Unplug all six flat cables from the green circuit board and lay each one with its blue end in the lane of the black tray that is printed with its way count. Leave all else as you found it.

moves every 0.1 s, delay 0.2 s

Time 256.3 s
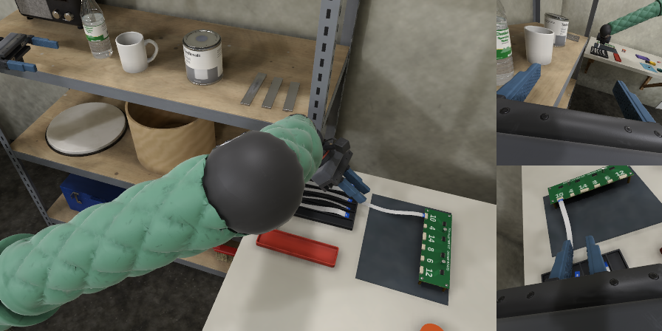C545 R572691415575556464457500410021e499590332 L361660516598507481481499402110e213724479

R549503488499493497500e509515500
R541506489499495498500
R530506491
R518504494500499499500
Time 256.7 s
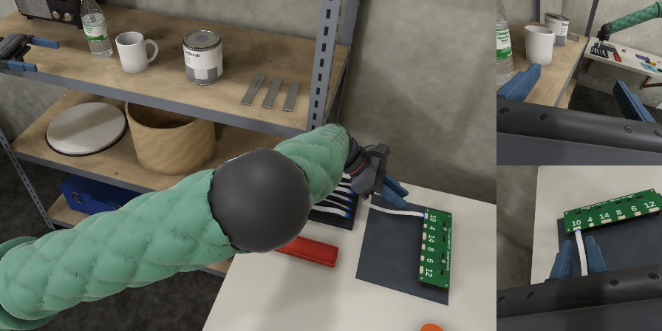C545 R591692411579553470465500406021e501593330 L362660516598507481481499402110e213725479

hold
R500498499
hold
R499498499
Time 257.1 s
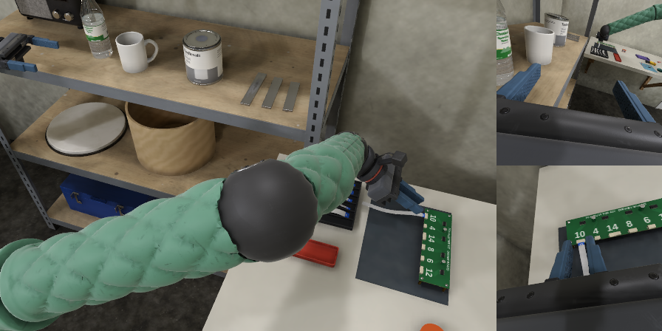C545 R598694409580553471466500406021e503597329 L361660516598507481481499402110e213725479

R501501498
R505506497
R507509496
R507509496
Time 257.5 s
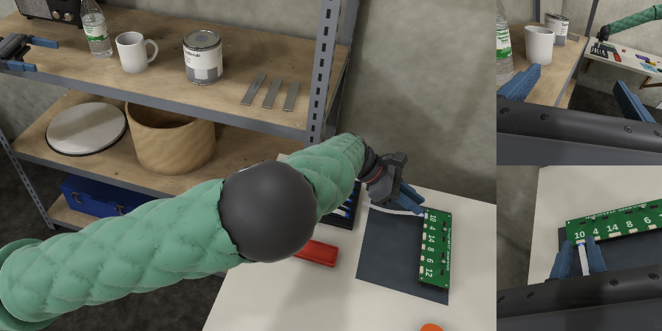C545 R598694408580552471466500406021e503597329 L361660516598507481481499402110e213725479

R504507497
R502504498
R500500499
hold
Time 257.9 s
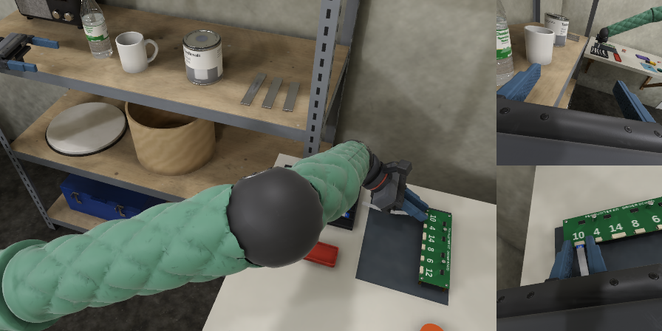C545 R602699407580552471466500406021e505601329 L361660516598507481481499402110e213725479

R499498499500500500486
R499498499
hold
hold
hold
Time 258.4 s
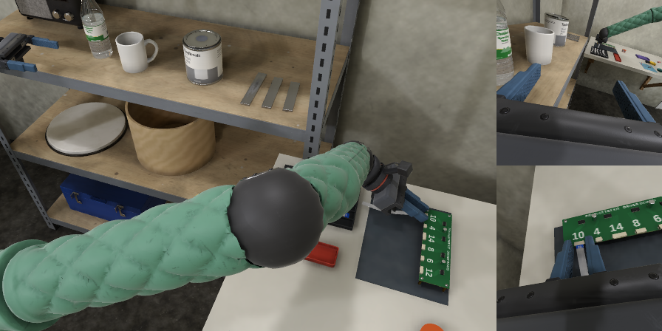C545 R602699407580553471466500406010e506601330 L361660516598507481481499402110e213725479

R499497499500499499497
R499497499500499499497
R499497499500500500497
hold
hold
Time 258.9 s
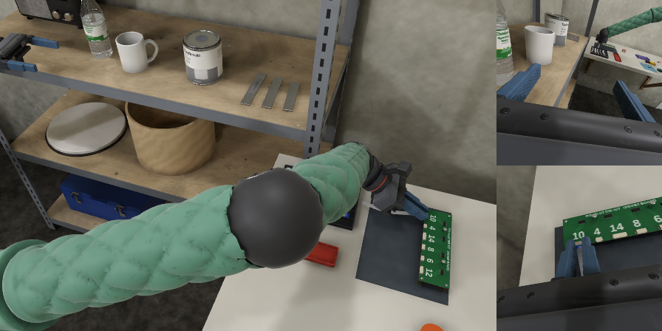C545 R602699407580552471467500406010e505601329 L361660516598507481481499402110e213725479

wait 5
R497497500
R495497501
R492497502
R490497502
R490497502
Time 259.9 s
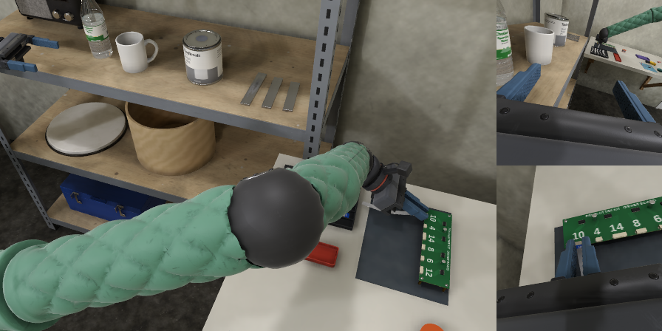C545 R601699407580552471466500406010e505601330 L362660516598507481481499402110e213725479

R491496502 L499499499
R489488502
R487477503
R485464504e490482503
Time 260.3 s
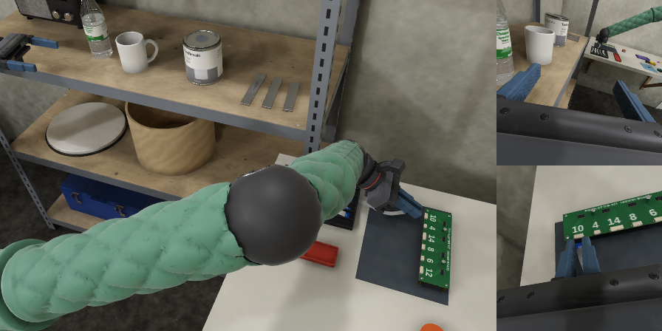C545 R597698409580552471466500406010e504599329 L361660516598507481481499402110e213725479

R482454505
R476451505
R470456504500499501500
R462466502501496501500
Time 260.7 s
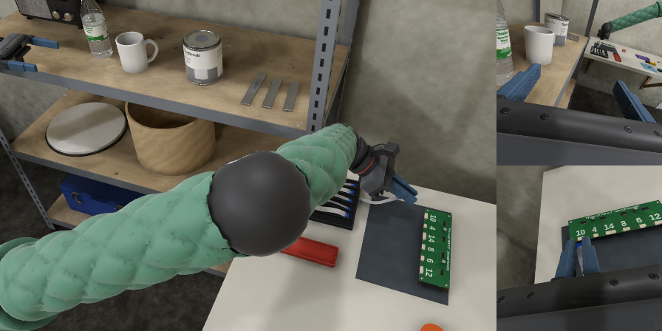C545 R591683411580552471467500406010e498589327 L361660516598507481481499402110e213725479

R455477500501494502500
R449487499500493502500e485483488
R448495498500494503500e487486491
R447499498500494503500
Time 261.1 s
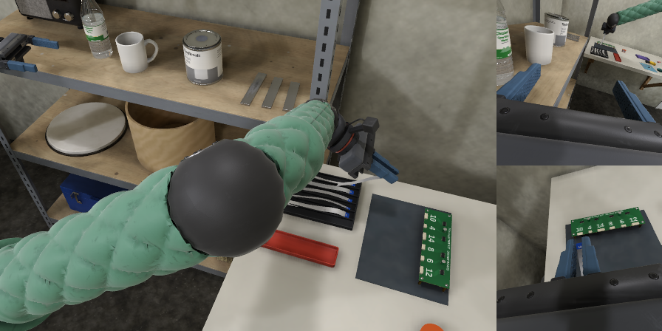C545 R574671412581554477473500404010e490579318 L361660516598507481481499402110e213725479

R449502498501494503500
R454505498501494502500
R463507498500495502500
R473508498
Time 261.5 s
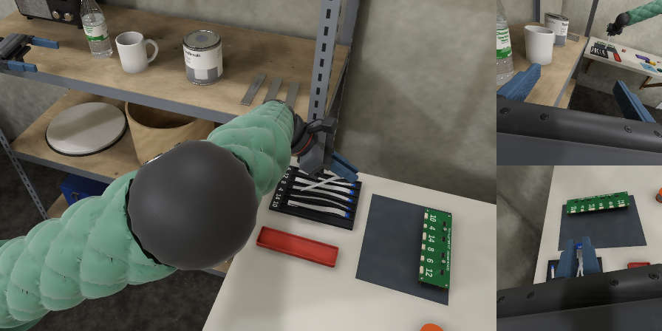C545 R554671411581557484481500402010e485576313 L361661516598507481481499402110e213725479

R482508499
R491505499
R496501499
hold
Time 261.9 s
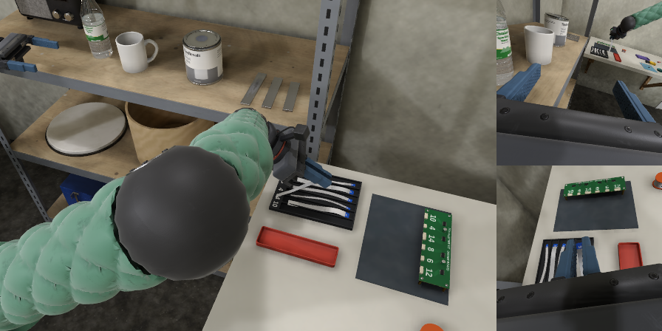C545 R542675411581558488485500401010e484575311 L361660516598507481481499402110e213725479

hold
hold
hold
R504509498
R510521495
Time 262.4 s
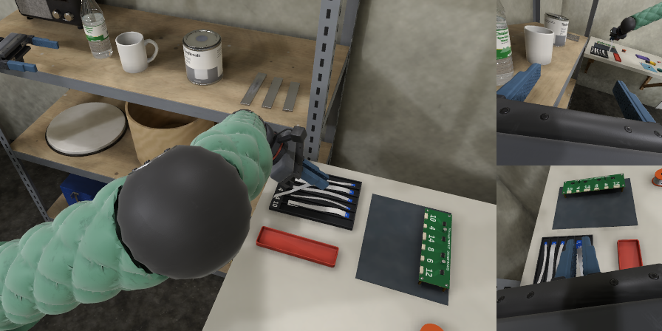C545 R542675411580558488485500401010e484575311 L361660516598507481481499402110e213725479

R516530493
R520533493501501500500
R520532493
R517527493500500500500
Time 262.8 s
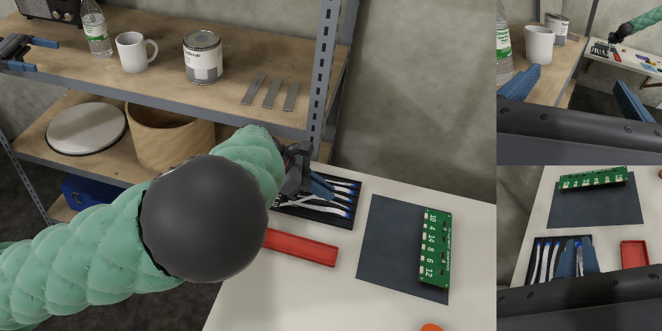C545 R548688409580558488485500401010e491582313 L362660516598507481481499402110e213725479

R513522495
R510517496
R506513497
R503508498e507508509
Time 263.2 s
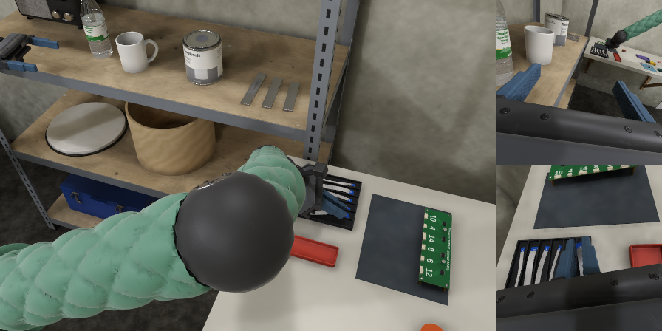C545 R555698407580559488485500401010e495587314 L361660516598507481481499402110e213725479

R501503499
hold
hold
R499498499500500500510
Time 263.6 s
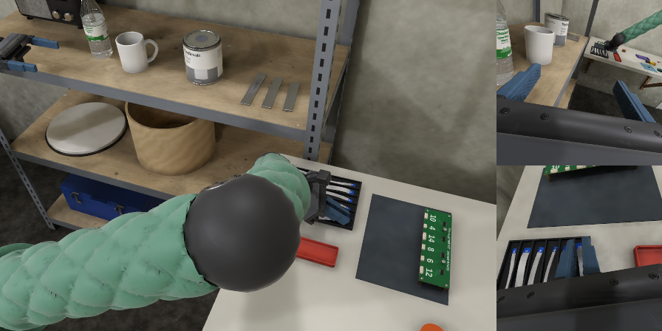C545 R556701406580558488485500401010e497589316 L361660516598507481481499402110e213725479

R499499499500500500508
hold
hold
R498496499
R497487500
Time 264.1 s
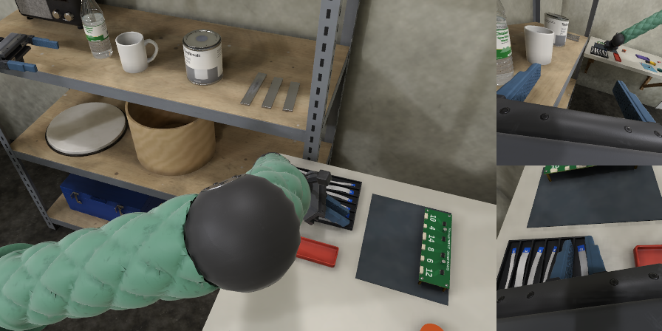C545 R556702406580559488485500401018e497589316 L361660516598507481481499402110e213725479

R494477501500500500528
R488467503500502499500
R483461505500505499540
R478459507500506500540
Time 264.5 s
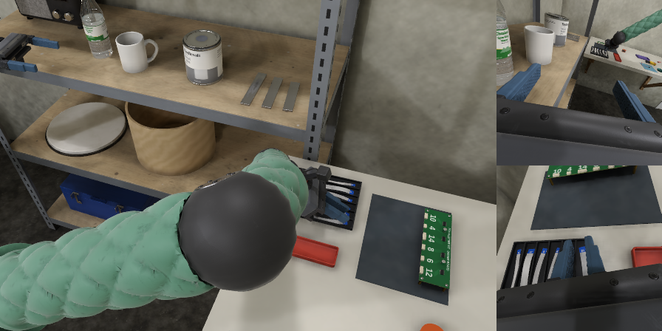C545 R555696407580559487484500401018e493585314 L361660516598507481481499402110e213725479

R474460508500507500540
R473462508500507499540
R474465508500507499526e496493510
R478473506500506500500e506507503
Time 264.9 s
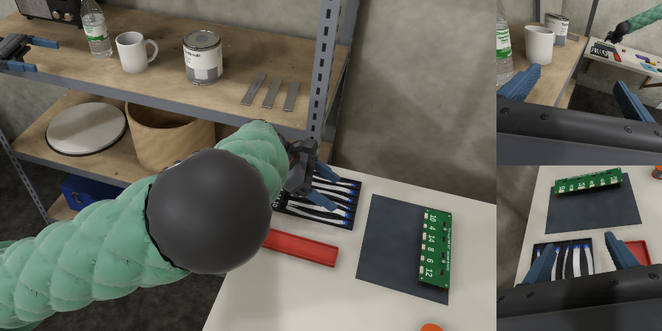C545 R547681410579558481477500403084e488579315 L361660516598507481481499402110e213725479

R485481503500504500500e507508503
R493489501e504503506
hold
hold
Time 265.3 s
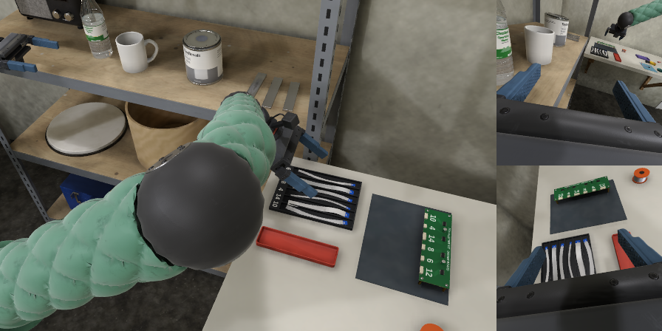C545 R538670413578558474469500405110e487578315 L362660516598507481481499402110e213725479

hold
hold
hold
hold
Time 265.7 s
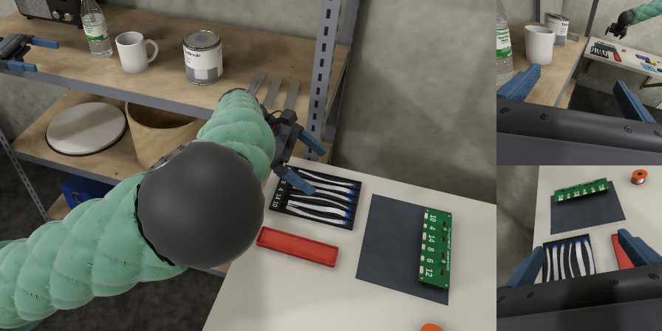C545 R537669413578557474469500405110e488577315 L361660516598507481481499402110e213725479

R499499499
hold
hold
hold
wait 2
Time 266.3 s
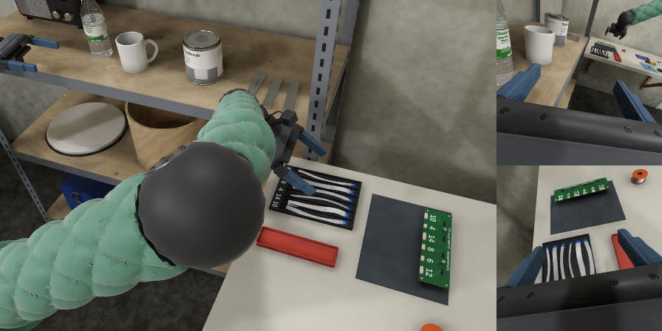C545 R538669413578557474468500405110e488578315 L361660516598507481481499402110e213725479

hold
hold
hold
hold
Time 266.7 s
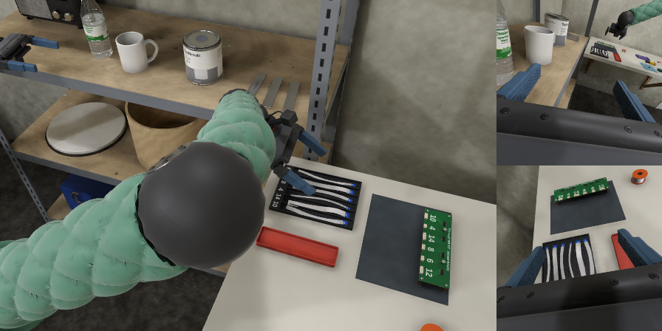C545 R537669413578557474469500405110e488578315 L361660516598507481481499402110e213725479

hold
hold
hold
hold
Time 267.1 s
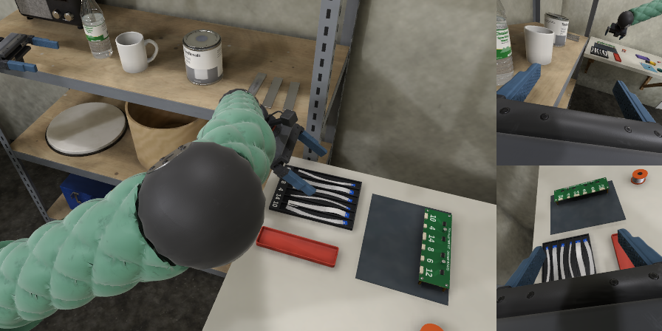C545 R538669413578557474469500405110e488578315 L361660516598507481481499402110e213725479

done
